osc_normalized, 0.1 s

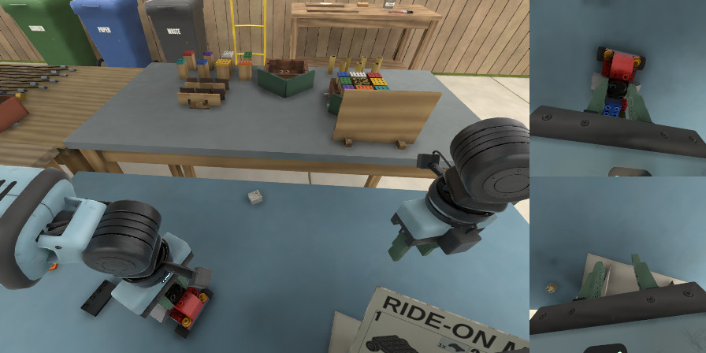R 355 -282 922, 0 0 -100, 5 -100 0, 45. L 366 142 832, 1 0 -100, -82 57 -1, 31. Base. Head -7 46. Camera 200 -10 1296, 69 -8 -72, -12 -99 0

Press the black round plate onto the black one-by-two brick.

[0.000, 0.000, 0.000, 0.000, 0.000, 0.000, 0.19, 0.002, 0.001, -0.012, -0.001, 0.005, 0.000, 1.00, 0.000, 0.000, 0.000, 0.000, 0.000]
